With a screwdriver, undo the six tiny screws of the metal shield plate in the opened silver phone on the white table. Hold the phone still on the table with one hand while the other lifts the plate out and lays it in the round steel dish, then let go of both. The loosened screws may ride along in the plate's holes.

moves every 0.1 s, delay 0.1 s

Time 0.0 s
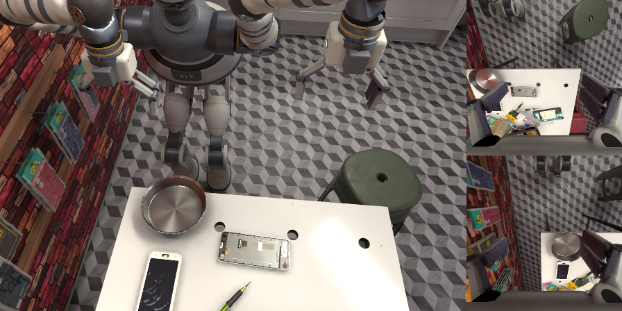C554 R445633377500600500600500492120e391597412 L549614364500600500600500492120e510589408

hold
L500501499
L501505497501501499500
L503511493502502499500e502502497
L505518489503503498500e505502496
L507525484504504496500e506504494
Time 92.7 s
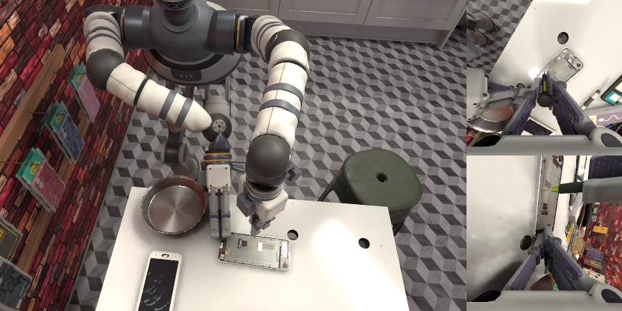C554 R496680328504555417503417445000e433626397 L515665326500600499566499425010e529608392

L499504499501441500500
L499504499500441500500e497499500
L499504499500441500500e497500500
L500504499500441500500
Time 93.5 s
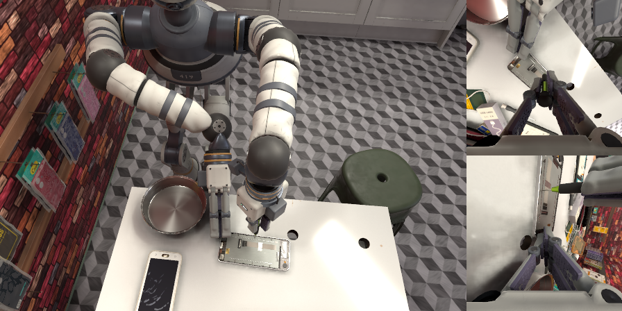C554 R496680328504555417503417445000e433626397 L515665325500600500570500571010e524608392

L500504499500441500500
L500504499500440500500
L500504499500441500500
L500504499501442500500
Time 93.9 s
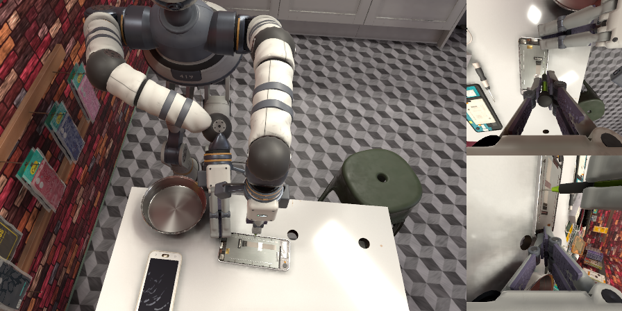C554 R496680328504555417503417445000e433626397 L515665325500600500495500600010e521608392

L500504499501441500500
L501504499500445500500
L500501500500464500500
L500499499500488500500
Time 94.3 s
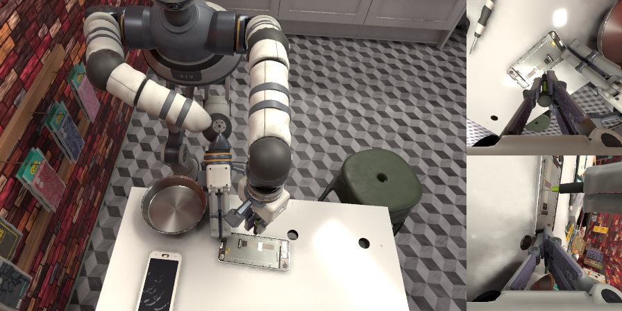C554 R496680328504555417503417445000e433626397 L515664325500600500425500566010e519608392

L500498499500519500500
L500499499500543500500
L499500500500554500500
L499501500500556500500e508500498
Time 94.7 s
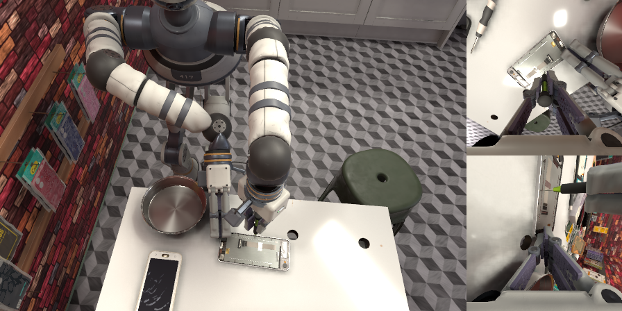C554 R496680328504555417503417445000e433626397 L515664325500600500438500578010e519608392

L499500500500558500500
L500500500500558500500
L500501500500558500500
L500501500500558500500
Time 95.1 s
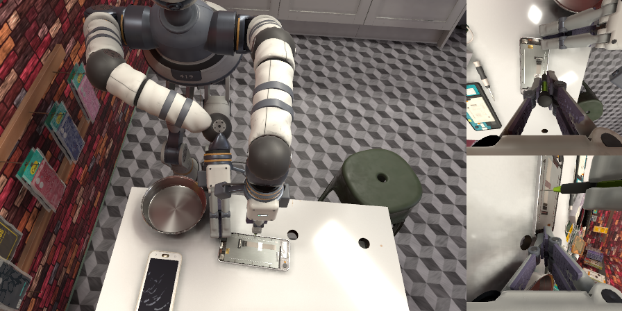C554 R496680328504555417504417445000e433626397 L515664325500600500514500599010e522608392

L500501500501558500500
L500500501500557500500
L500500501500556500500
L500500500500557500500
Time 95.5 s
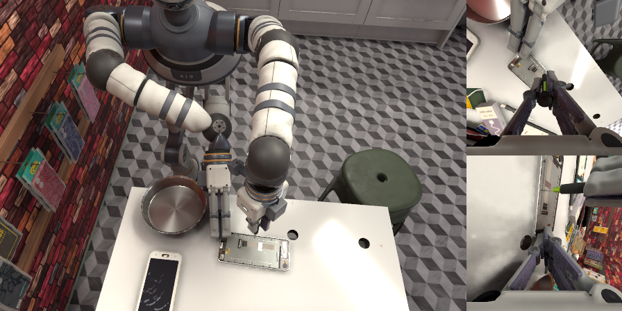C554 R496680328505555417503417445000e433626397 L515664325500600500582500557010e524608392

L500501500500558500500
L501501500500558500500
L501500500500557500500
L500500500500558500500
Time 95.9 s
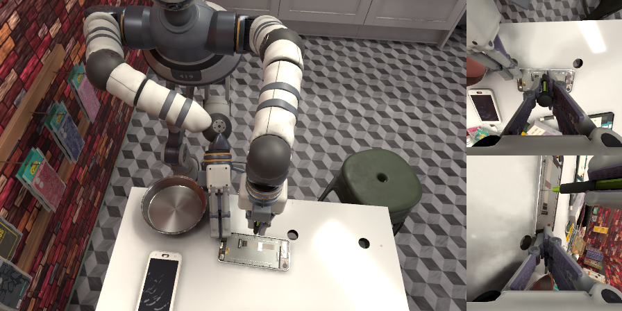C554 R496680328505555417504417445000e433626397 L515664325500600500598500480010e526608392

L500500500500557500500e508504499
L501500499500557500500
L501501499500558500500
L501501499500557500500
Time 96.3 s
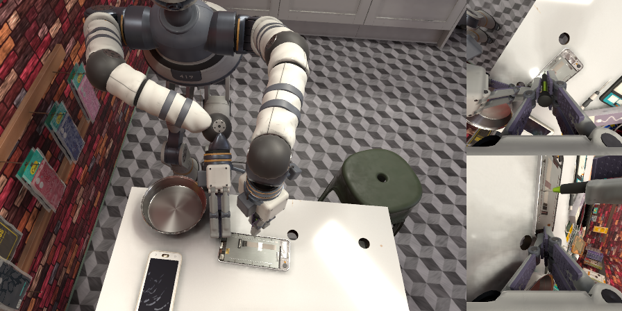C554 R496680328505555417504417445000e433626397 L515664325500600500551500414010e529610391

R500503500 L500501499500557500500
L501500499500557500500
R500504500 L500500499500558500500
L500500499500557500500
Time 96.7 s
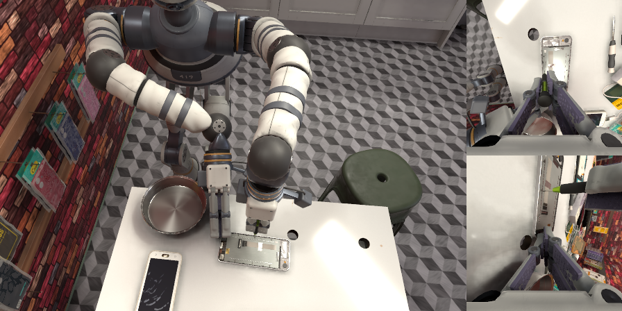C554 R496680328505556417504417445000e433626397 L515664325500600500473500404010e530611391

L500501499500557500500
L500501499500558500500
L500501499500558500500
L500501499500554500500
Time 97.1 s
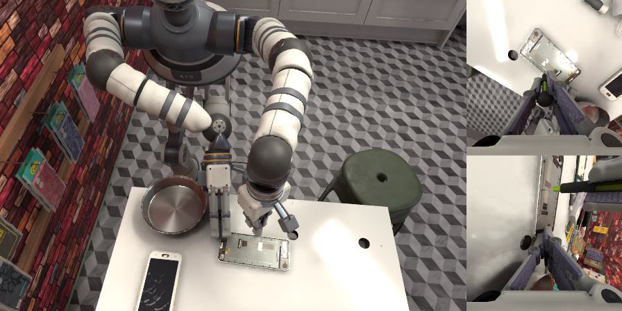C554 R496680328505555417504417445000e433626397 L515664325500600500411500454010e531612390

L500502499500534500500
L500503499500514500500
L500504500
L500504500
